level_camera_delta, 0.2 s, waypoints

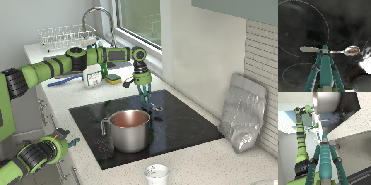R -263 580 1070, 25 28 93, 42 83 -36, 36. L -3 675 1582, 12 99 -7, 88 -14 -44, 17. Camera 710, -2 37 93, 100 6 0

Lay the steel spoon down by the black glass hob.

R500500500500500500500 L502516499500500500483
